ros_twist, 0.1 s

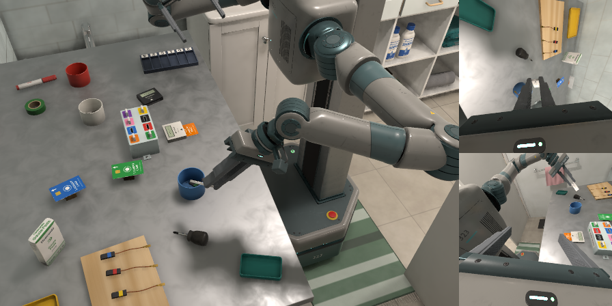R 394 -41 256, -29 80 -52, 93 11 -36, 128. L 531 477 158, 64 -18 -75, 77 9 63, 19. Camera 726 1149 993, -23 -65 -72, -94 33 0

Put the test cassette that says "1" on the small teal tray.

right_twist: {linear: {x: 0.000, y: -0.001, z: 0.000}, angular: {x: 0.00, y: 0.00, z: 0.00}}
right_gripper: {position: 0.128}
left_twist: {linear: {x: -0.118, y: 0.229, z: -0.034}, angular: {x: -0.83, y: 0.29, z: 0.81}}
left_gripper: {position: 0.000}
